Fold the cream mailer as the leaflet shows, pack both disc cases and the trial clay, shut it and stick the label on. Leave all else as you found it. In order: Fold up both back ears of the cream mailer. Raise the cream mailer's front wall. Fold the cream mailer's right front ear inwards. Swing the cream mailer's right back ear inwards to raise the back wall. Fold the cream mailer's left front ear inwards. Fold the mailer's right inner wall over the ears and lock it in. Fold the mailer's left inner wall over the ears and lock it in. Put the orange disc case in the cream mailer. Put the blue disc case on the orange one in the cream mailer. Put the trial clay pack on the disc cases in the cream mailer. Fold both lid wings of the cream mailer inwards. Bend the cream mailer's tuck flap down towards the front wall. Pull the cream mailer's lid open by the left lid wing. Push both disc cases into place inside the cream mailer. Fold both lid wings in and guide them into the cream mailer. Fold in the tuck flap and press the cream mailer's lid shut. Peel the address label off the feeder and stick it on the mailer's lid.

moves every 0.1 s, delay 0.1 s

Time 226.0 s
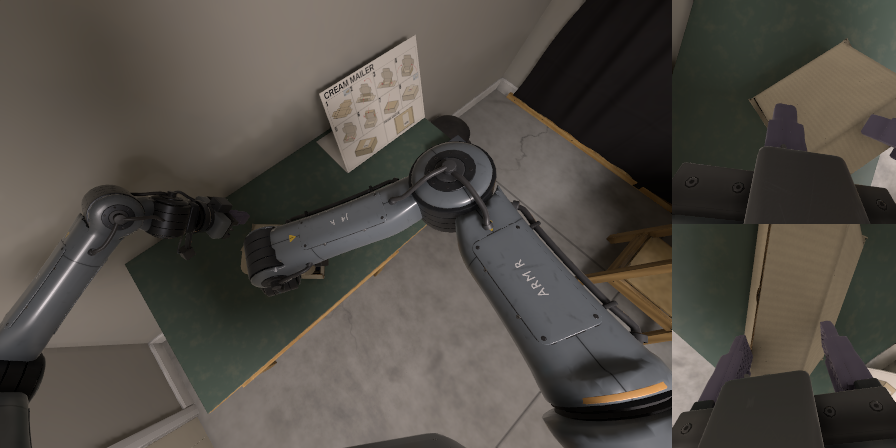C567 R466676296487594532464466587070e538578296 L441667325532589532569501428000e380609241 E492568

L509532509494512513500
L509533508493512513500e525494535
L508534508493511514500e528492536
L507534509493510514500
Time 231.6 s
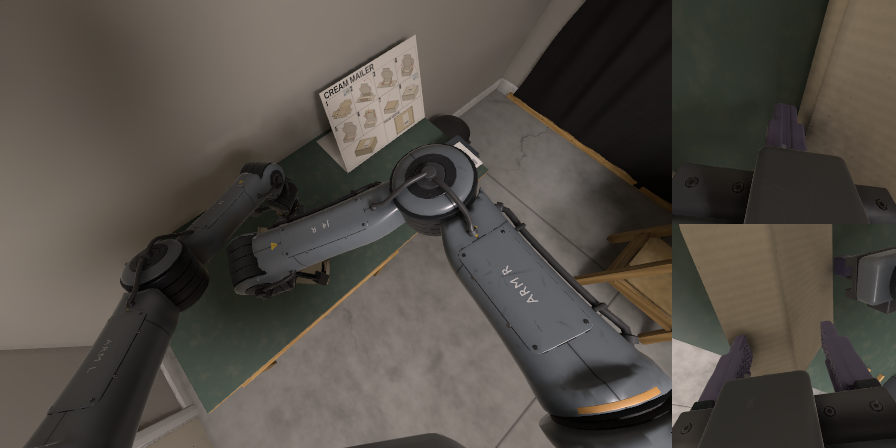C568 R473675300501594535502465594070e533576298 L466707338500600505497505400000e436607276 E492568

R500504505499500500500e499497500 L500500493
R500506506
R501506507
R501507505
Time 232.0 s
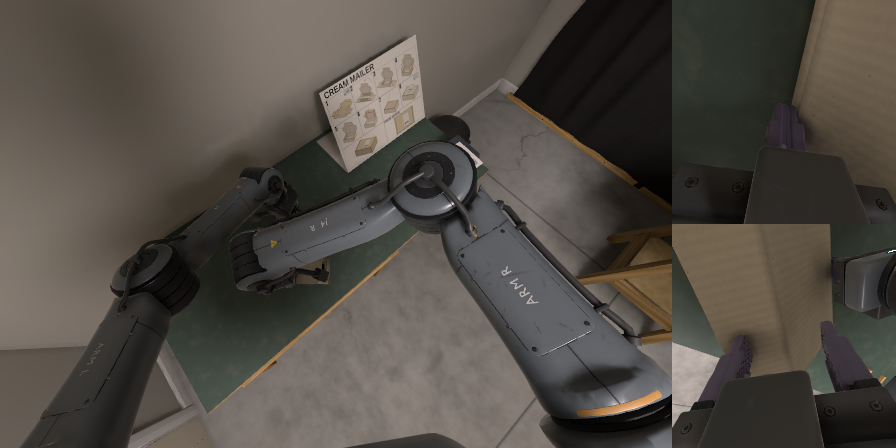C568 R473677302501594534502466594071e533575298 L466707336500600505497505400000e432609274 E492568

R501507504
R501505504
R500503503
hold
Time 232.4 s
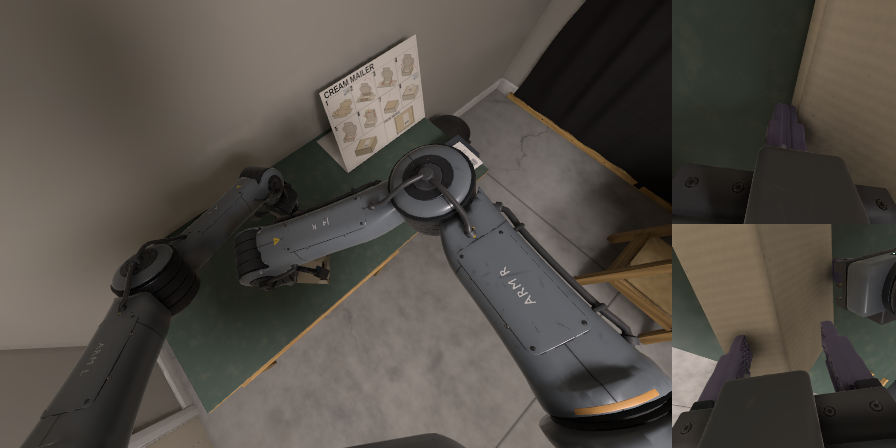C568 R474679303501594534502466594071e533576298 L466707336500600505497505400000e432609274 E492568

L500500500
hold
R500501500
R500504498
R501508496500499500500
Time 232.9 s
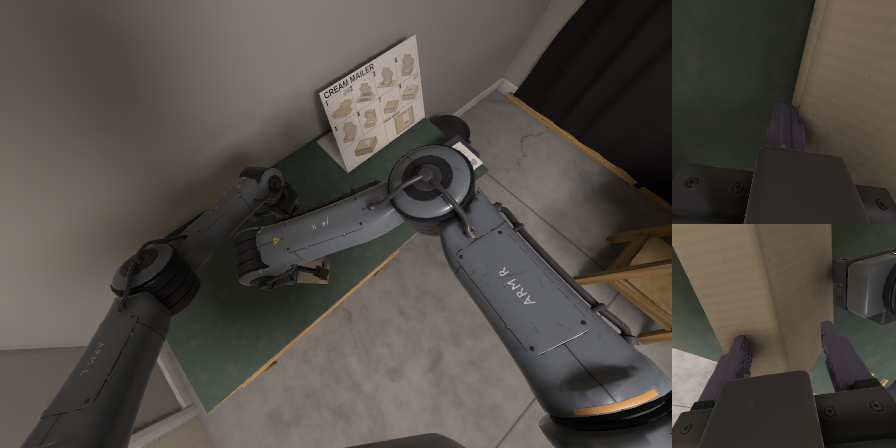C568 R474679303501594534502466594070e533576298 L466707336500600505497505400000e432609274 E492568

R501512497
R501514501499499500500
R501515507497499500500
R501516511495500500500
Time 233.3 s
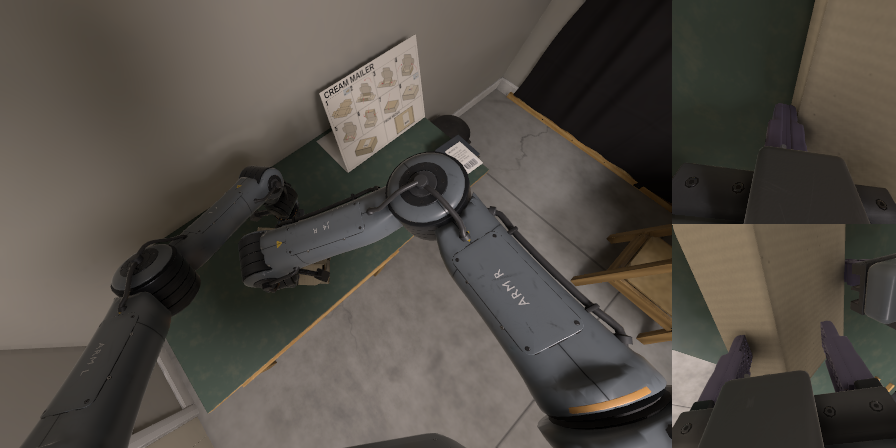C568 R474685302500595532501468595071e533579297 L466707336500600505497505400000e432609274 E492568

R501515511493500500500
R501511509494500500500
R501506507497500500500
R500503504
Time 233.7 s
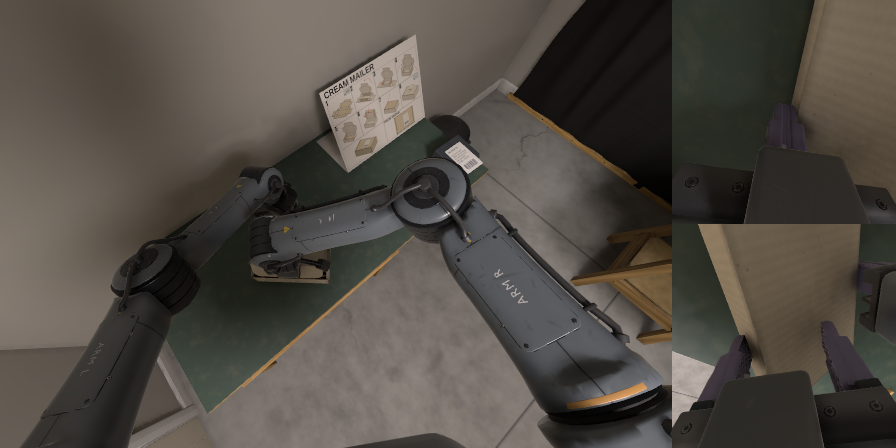C568 R474690305500598521501479598071e535583298 L466707336500600505497505400000e432609274 E492568

hold
hold
R500504503
R501508503500500500500
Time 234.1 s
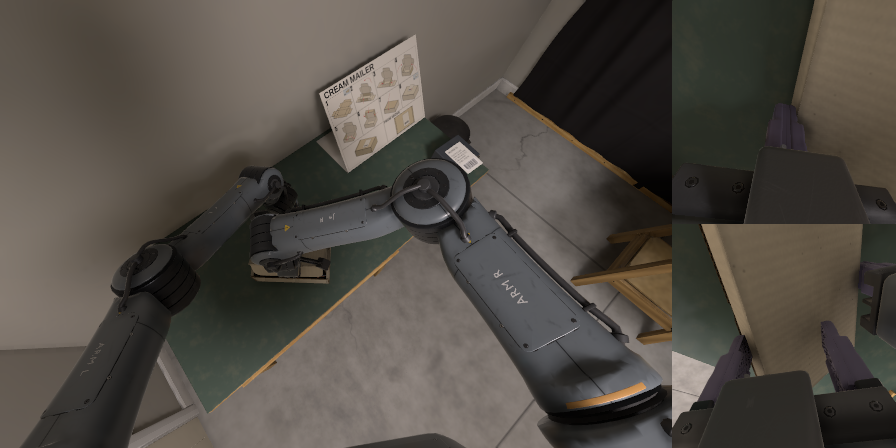C568 R474691305501598521501479598071e535583298 L466707336500600505497505400000e432609274 E492568

R501511503
R501513503
R500514500500499500500
R500514497
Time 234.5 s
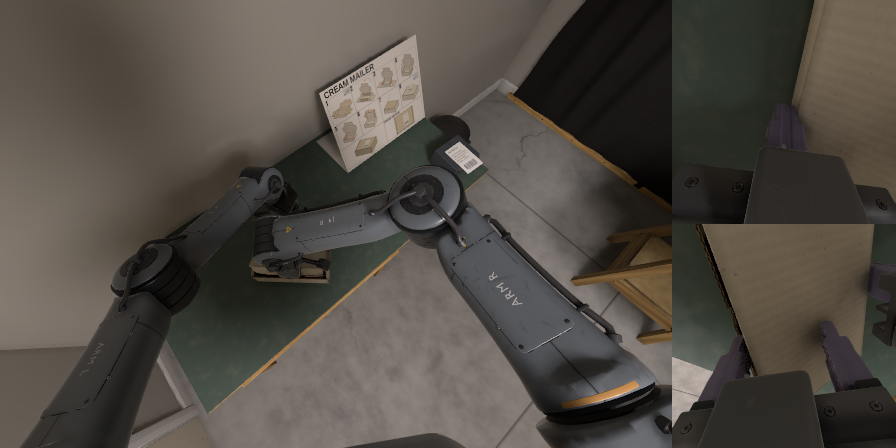C568 R474695305501598520500480598071e535586297 L466707336500600505497505400000e432609274 E492568

R500514495
R500516494498500500523
R500515493
R501515493495500500500
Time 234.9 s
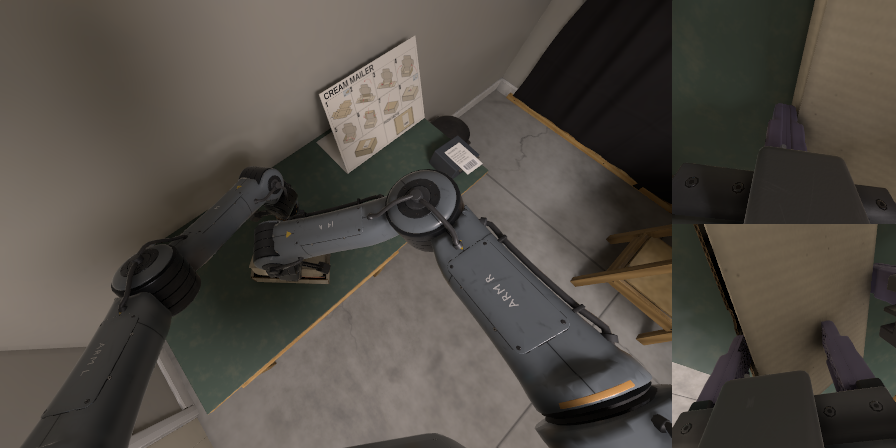C568 R474696305500597522501478597073e534587296 L467707336500600505497505400000e432609274 E492568

R501514495494499500500
R502512498493499500500
R501511498493500500500
R501511498493500500500
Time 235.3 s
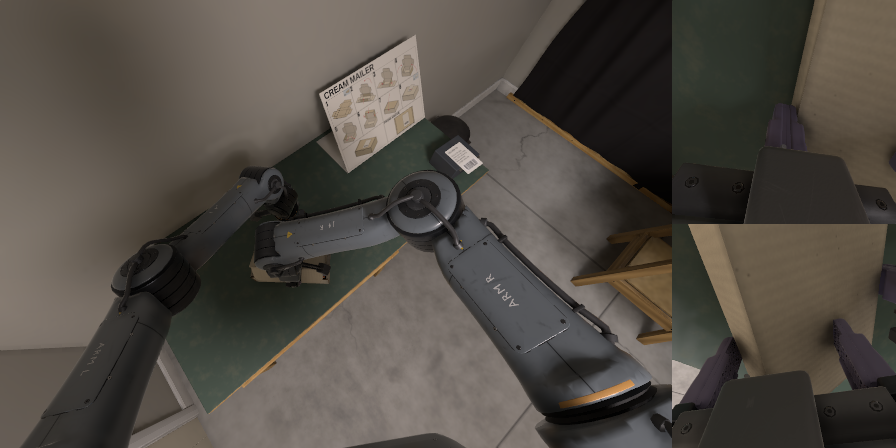C568 R473697304500598520501480598094e534588296 L467707336500600505497505400000e432609274 E492568

R501511498492500500500
R502511498492499500500
R502512497491499500500
R502514496489499500500
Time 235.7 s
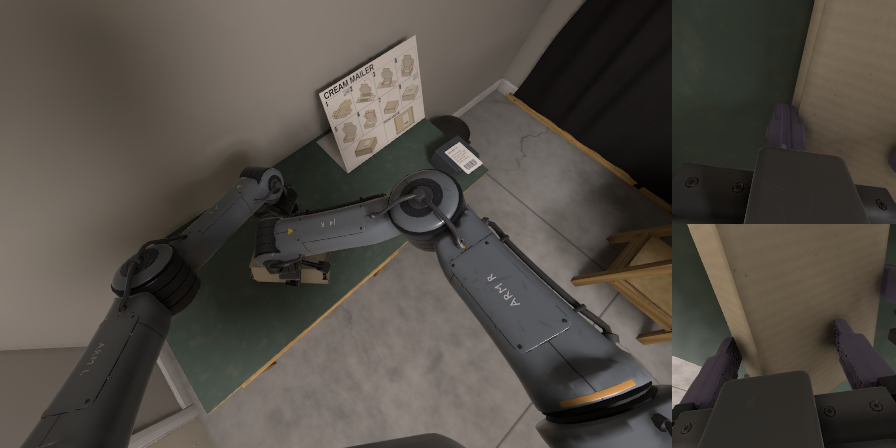C568 R473696304500599516501484599094e535588296 L467707336500600505497505400000e432609274 E492568

R501517494487500500500
R501521492485500500500
R502525491484499500500 L498496501
R499501498500500500500 L499501498
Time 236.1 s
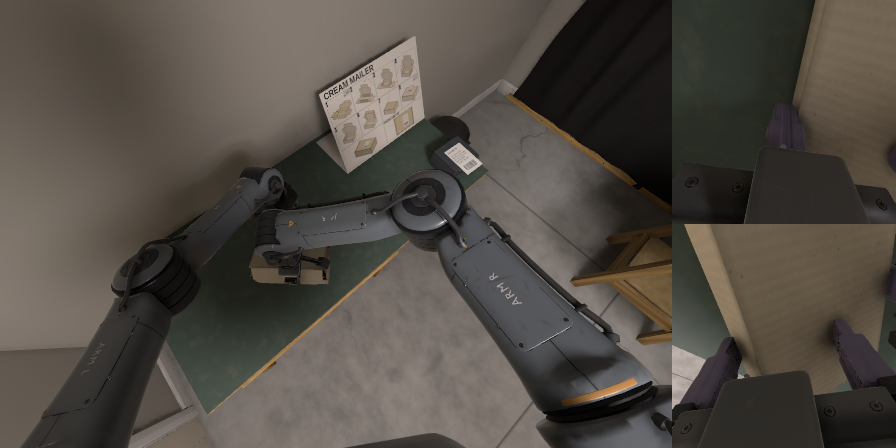C568 R473696303500600508502492600094e536588297 L466707336500600505497505400000e432609274 E492568

R499501498501500500500
hold
R501501501
hold
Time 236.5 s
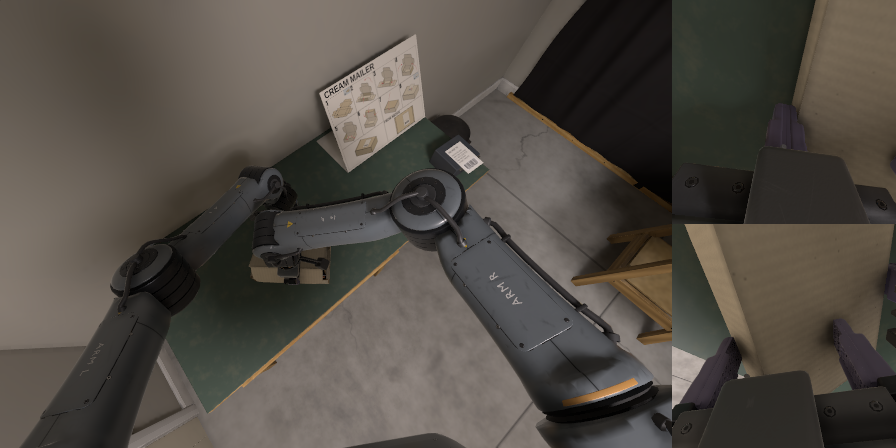C568 R473695303500599511502489599094e536587297 L466707336500600505497505400000e432609274 E492568

hold
R501502499500500500470
R501501499501500500500
R501500499502500500500
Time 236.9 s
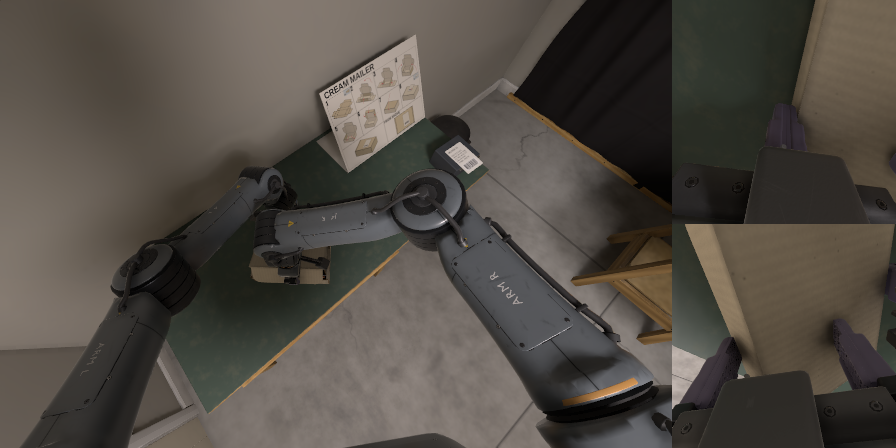C568 R473695303500599511502489599094e536588297 L466707336500600505497505400000e432609274 E492568

R501500499504499500500
R500499499504499500500
R499499497503500500500
R500499498504500500500
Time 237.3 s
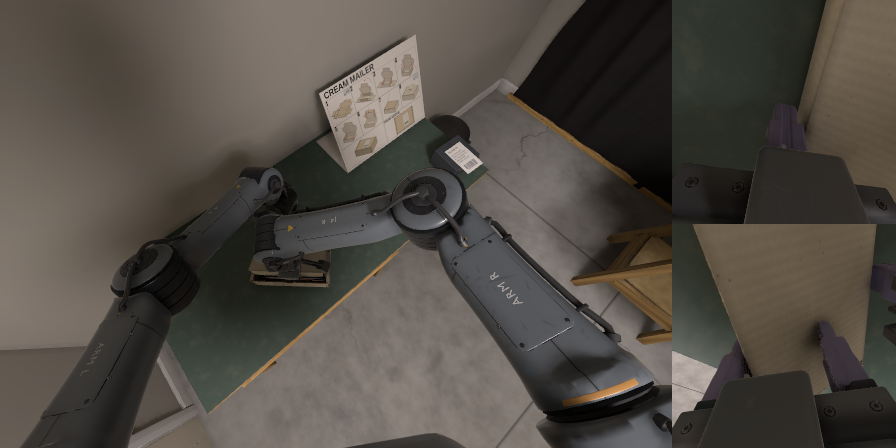C568 R473695303500599517501483599066e536587297 L466707336500600505497505400000e432609274 E492568

R500499499504499500500
R500499500503499499500
R500498501503500499500
R500495501
